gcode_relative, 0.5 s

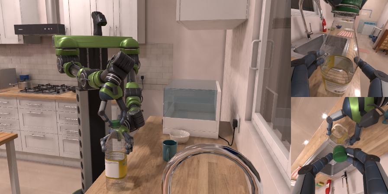R 844 -231 274, 24 2 -97, -7 100 0, 27, tips 0 -23 144, 12 23 146, -12 21 146. L 843 -230 162, 83 -49 -25, -51 -86 0, 73, tips 0 45 145, 12 -45 146, -12 -46 146. Camera 1657 -572 558, -84 49 -21, 51 86 0

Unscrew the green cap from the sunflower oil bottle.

T1 G91 G1 X0.3 Y-1.3 Z0.4 A-0.1 B0.0 C54.2 S12.0
T1 M100 (thumb) 0.0 7.6 -3.3
T1 M100 (index) 0.0 -6.4 -2.7
T1 M100 (middle) 0.0 -6.1 -2.5
T2 G91 G1 X-0.3 Y-0.1 Z0.3 A0.0 B0.0 C0.0 S58.6
